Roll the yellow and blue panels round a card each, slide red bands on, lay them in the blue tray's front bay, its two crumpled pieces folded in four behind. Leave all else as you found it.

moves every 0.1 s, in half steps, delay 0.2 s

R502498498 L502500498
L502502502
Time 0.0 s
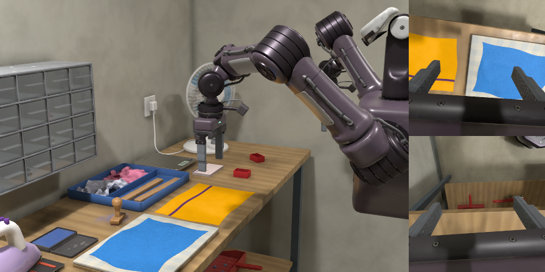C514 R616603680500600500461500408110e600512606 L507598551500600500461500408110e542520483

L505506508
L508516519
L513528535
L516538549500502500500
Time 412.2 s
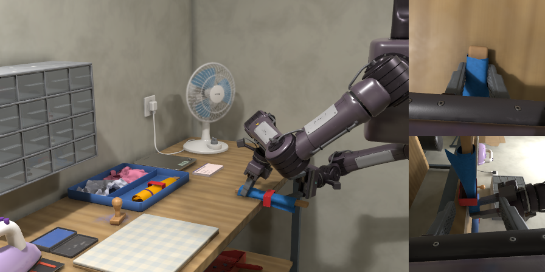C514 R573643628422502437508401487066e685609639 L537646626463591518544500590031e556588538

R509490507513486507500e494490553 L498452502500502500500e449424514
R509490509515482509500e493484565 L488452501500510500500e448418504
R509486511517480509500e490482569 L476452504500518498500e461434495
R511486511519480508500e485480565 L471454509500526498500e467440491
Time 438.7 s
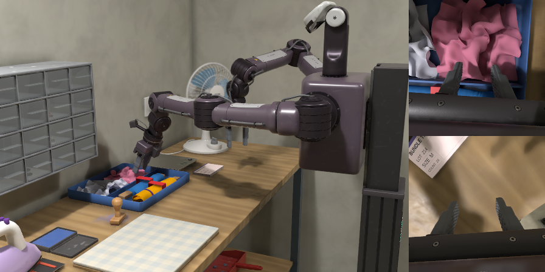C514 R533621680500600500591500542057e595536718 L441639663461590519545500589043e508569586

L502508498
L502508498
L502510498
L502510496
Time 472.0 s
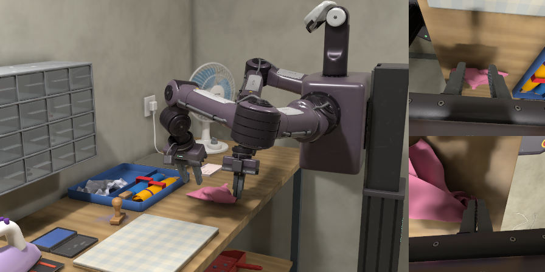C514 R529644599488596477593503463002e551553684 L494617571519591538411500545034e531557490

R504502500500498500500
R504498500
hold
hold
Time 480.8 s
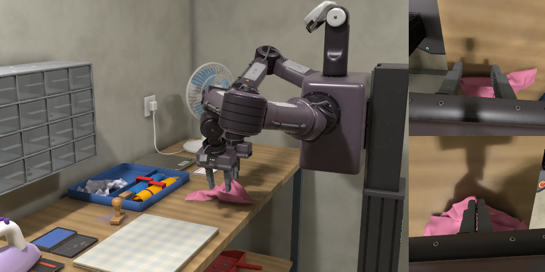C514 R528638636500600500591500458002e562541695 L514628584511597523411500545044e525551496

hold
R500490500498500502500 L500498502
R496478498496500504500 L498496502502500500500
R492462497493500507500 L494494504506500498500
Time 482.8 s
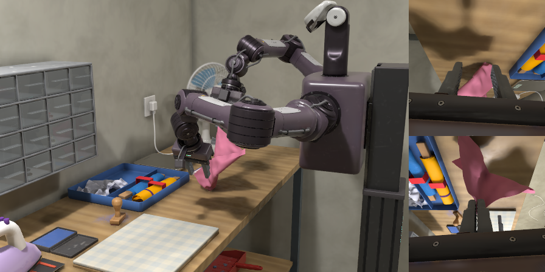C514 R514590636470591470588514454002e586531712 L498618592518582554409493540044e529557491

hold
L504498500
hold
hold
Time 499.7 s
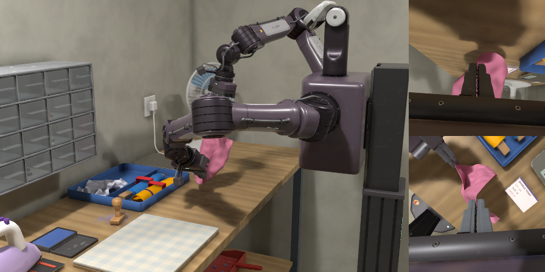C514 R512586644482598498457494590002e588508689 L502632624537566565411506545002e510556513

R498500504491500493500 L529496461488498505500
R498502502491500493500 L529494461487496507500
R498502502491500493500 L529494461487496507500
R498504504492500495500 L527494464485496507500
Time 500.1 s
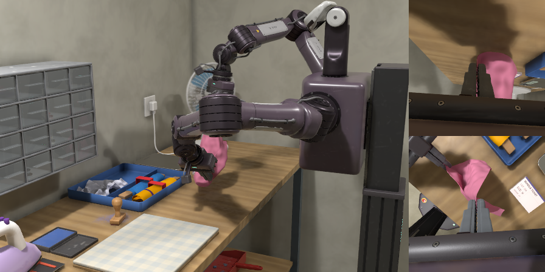C514 R511586644487599492456502590002e587510690 L508631616533573560410506542002e515555506

R496506504492500495500 L525492466485496507500
R495508506492500495500 L524492470485496507500
R495514506494500495500 L520492472483496507500
R491524509498502496500 L518490474483496507500
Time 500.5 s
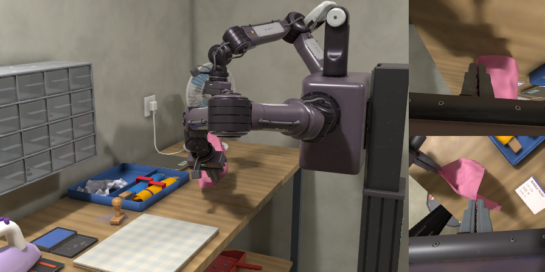C514 R510587645492599485457510590002e585512692 L513629608527580553408505539002e519554501

R489534509e480508496 L516488477483496507500e501478506
R487544511502502500500 L514488479482498506500e497476510
R487550511504504500500 L512490481484498505500e497476512
R489550511504504500500 L511490483486496505500e497484512
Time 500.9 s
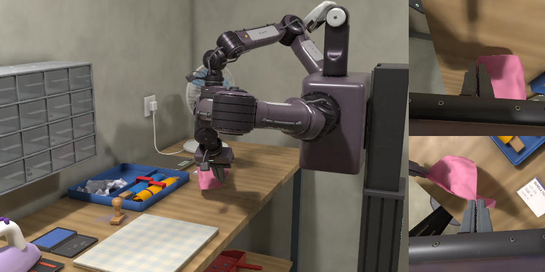C514 R507594646494599484458512590002e581514691 L516627603521588543406505535002e520550502

R489546511504502500500 L507490485486496505500
R491544509504502500500 L507492489488498503500
R493540509504504500500 L507492491490498503500
R495538506 L507492491490498503500
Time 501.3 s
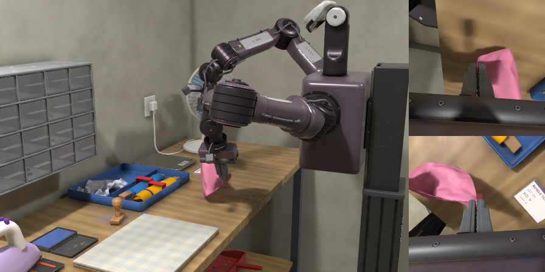C514 R504605649495599487460509591002e575518691 L518626599516593534406505533002e519547503

R497536506502502500500 L507492493492498503500
R497532506502502500500 L508492495494498502500
R496530504502502500500 L506494496494498502500
R498528504502502500500 L504496496494498502500
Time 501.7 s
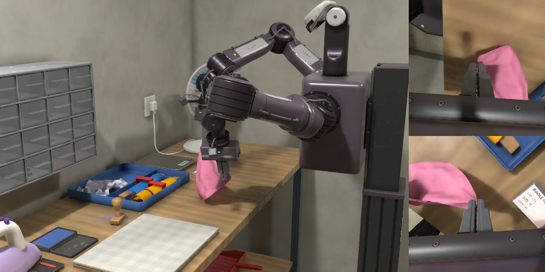C514 R502613650495599490461508592002e572521691 L519624597514595528405505531002e519545505

R498526504502502498500 L504496498496498502500
R498522504502502498500 L504494500496498502500
R500518502 L504496500496500502500
R502512502
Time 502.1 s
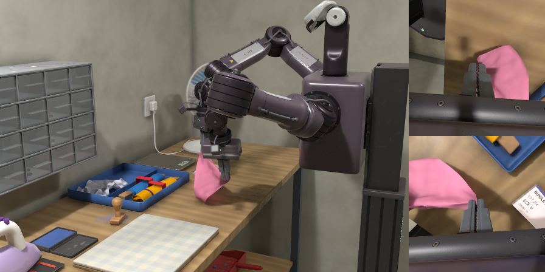C514 R501620651496600491463507592002e568524690 L519623596512596525404505529002e518543506

hold
hold
L502498500
hold
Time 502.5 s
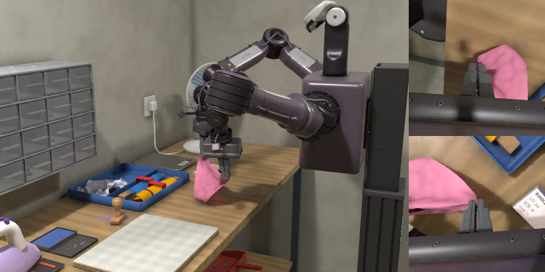C514 R501622651496600492463506593002e568525690 L519623596512597523405505529002e518542507

hold
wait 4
R502496502500502500500 L504494500498496500500
R502494504 L504490498498492498500
R501490506500502500500 L504488498500492498500
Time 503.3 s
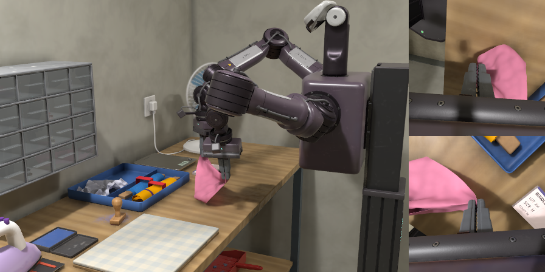C514 R501622651496600492463506593002e568525690 L519623596512597523404505528002e518542507

R501490506 L504488496500492498500
R501490506500502500500 L504488496498492498500
R502490506 L504488496498492498500
R502490506500502500500 L504490498498492498500
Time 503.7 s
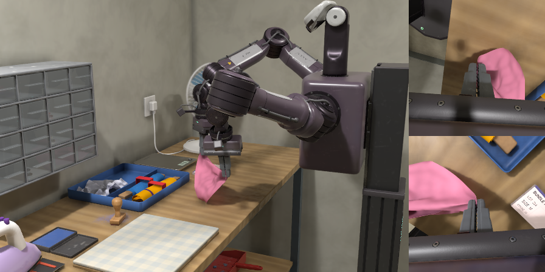C514 R501620652496600492464506593002e568524690 L519620595512597523403507522002e519542506

R502492504500502500500 L506490498500492498500
R500492504500502500500 L506488496500492498500
R501490506500502500500 L504488496498492498500
R502490506500502500500 L504488496498492498500
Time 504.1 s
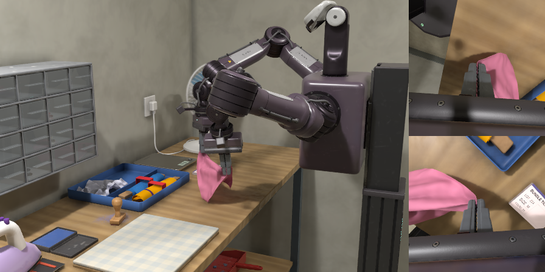C514 R500618653496600492465506594002e569523690 L520618594512597523402508516002e520543504

R502494504
L504496500500498500500
hold
R502498502
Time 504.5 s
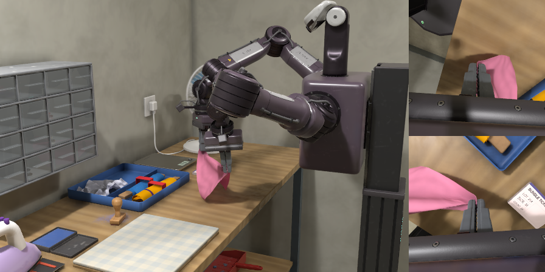C514 R500617653496600492466506594002e569523690 L520617594512597523401509513002e521542504

hold
hold
hold
hold
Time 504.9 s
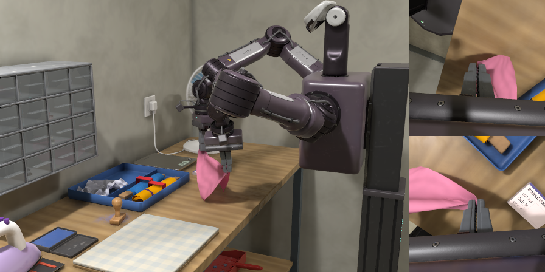C514 R500617653497600492466506594002e569523690 L520617593512597523401509513002e521542504

hold
hold
hold
hold
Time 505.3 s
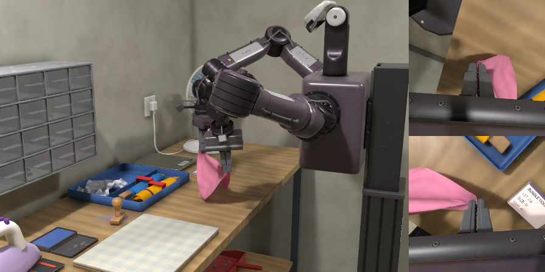C514 R500617653496600492466506594002e569523690 L520617593512597523401509513002e521542504

hold
hold
hold
hold
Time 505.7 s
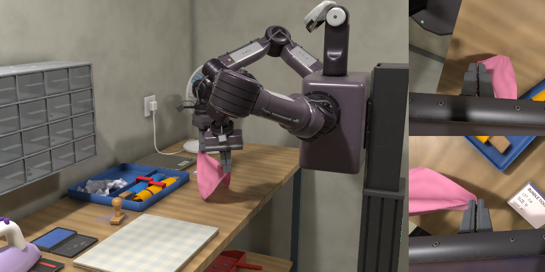C514 R500617653496600492466506594002e569523690 L520617593512597523401509513002e521542504

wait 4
R504500504 L508498505
R505500508500498500500 L513500511498498500500
R507500509500494500500 L519500516e492484521
R507500511500494502500 L522500518498498498500e492482523
R507500513500494502500 L524500520
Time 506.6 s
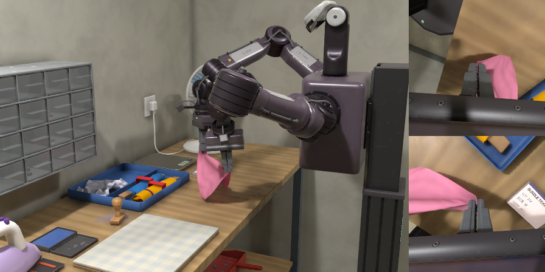C514 R500617654497600492465506593002e570523690 L522617595512597522401509512002e520541506

R507500513500492500500 L526500522498498498500
R507502513500490500500 L528502524498498498500
R507504513500490502500 L528504526498498496500
R507510515500490502500 L531510530498498496500
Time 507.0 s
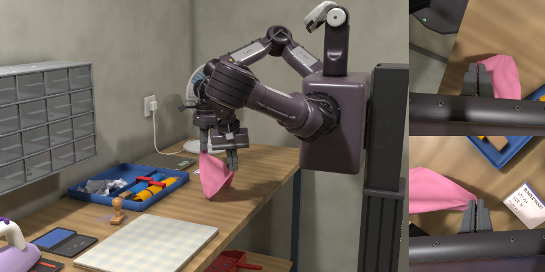C514 R501618657497600492459506591002e571523692 L526617599513597521401511510002e517537512

R509514517500488500500 L531514532496498496500
R509524517502488500500e493518513 L533522533496498496500
R509532517502488500500e489524515 L533530533496498496500
R509536517502486500500 L531536534494498497500
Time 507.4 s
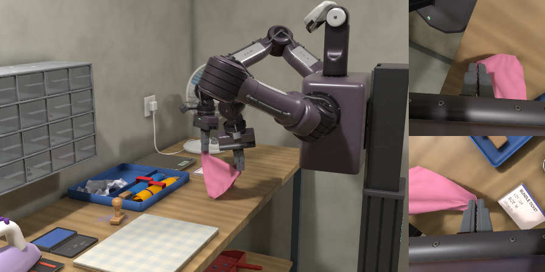C514 R502620660497600492452505587002e572524694 L533620606515597518401514509002e512535522

R509538515502486500500e489524511 L531538534494498499500
R507538513502486502500e487532513 L531538532494498499500
R507538511502488502500e489530511 L529538530496496498500
R507536511502488500500e487530509 L528538528496496498500e487510563
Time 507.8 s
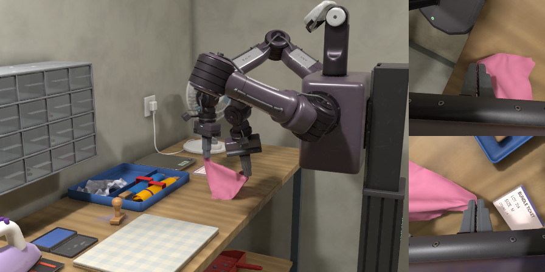C514 R504629664498600494443504582002e570529697 L539628613517598514402516507002e507536538

R505534510502488500500e487532511 L524536526496498498500
R505532510502490500500e489526507 L522532524496498498500
R505530508502490500500e490520503 L520530520496498498500
R504526506500490502500e492520505 L517526517
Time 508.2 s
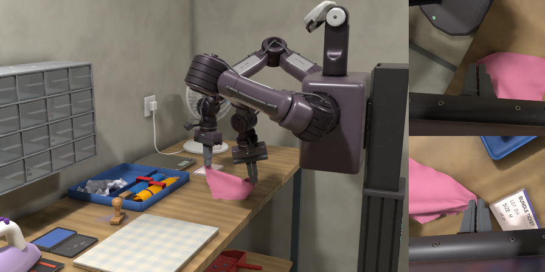C514 R505637666498600495436503577002e568535700 L545637620518598511402518504002e505538551

R504522504500492502500e493522507 L515522515500500498500
R504518504500494500500e493522507 L513518515
R504516504500494500500e494520504 L513516511
R502514504500494500500e494516502 L511514509
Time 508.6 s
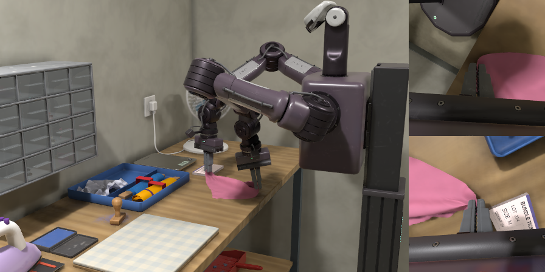C514 R505643668498600495431502572002e567539701 L548642624519598509402519503002e504542559

R502510502500494500500 L509510507
R502506500 L506508505500500498500
R502506498500496502500 L506506503
R502504498 L504502502
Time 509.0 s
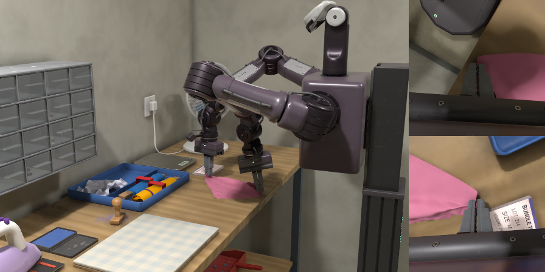C514 R505646669498600495428502570002e567541702 L550645626520598509402519503002e504544562

L502500500
hold
hold
hold
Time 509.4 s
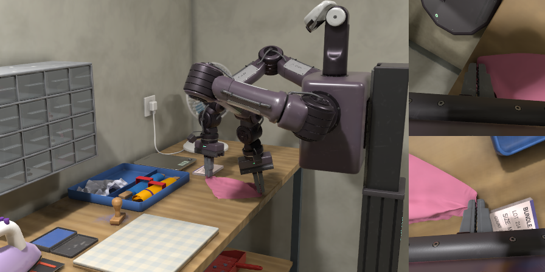C514 R506647669498600495427502569002e567541702 L550646627520597509402520503002e504544563

hold
L500500496
R500500498
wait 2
R502498498
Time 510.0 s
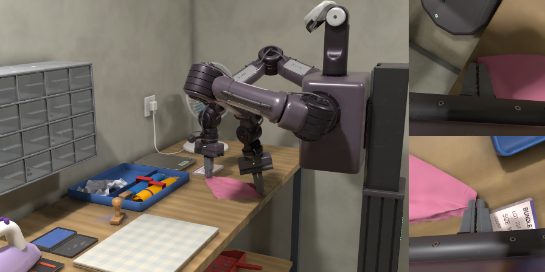C514 R505647669498600495427502569002e567542702 L550646626520597509402520503002e503544562

hold
R497498492 L497498492
R495500486502502500500 L495500486
R493500483 L492500481
R490500481 L490500479500500502500
R488500477 L488500477
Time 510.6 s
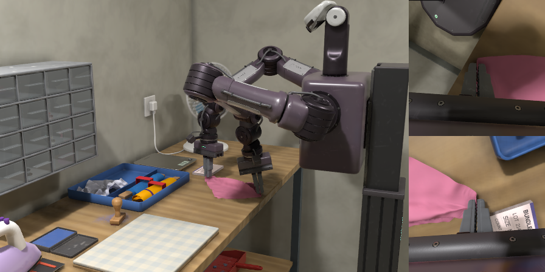C514 R504647667498600496428501569002e565542700 L549646625520597509402520503002e503544559

R488500477500502500500 L486500475
R488500475 L484500471
R488500475498502500500 L481500469500498502500
R488500473498502500500 L481500467
